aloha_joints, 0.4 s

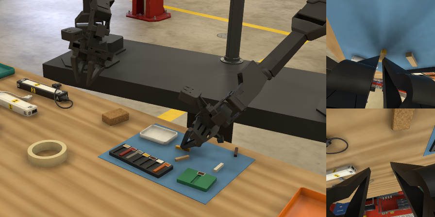R joints 39 8 110 -25 49 67, 425 -256 121, 41 -8 -91, 23 97 2, 40. L joints 32 39 88 54 43 -93, 462 83 19, 0 -65 -76, 100 4 -4, 7. Camera 1523 501 657, -82 -37 -43, -43 90 3
[0.562, 0.684, 1.530, 0.949, 0.751, -1.615, 0.10, 0.684, 0.134, 1.925, -0.440, 0.850, 1.172, 0.60]

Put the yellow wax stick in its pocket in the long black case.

[0.572, 0.669, 1.490, 0.833, 0.787, -1.420, 0.03, 0.684, 0.133, 1.925, -0.440, 0.850, 1.172, 0.60]
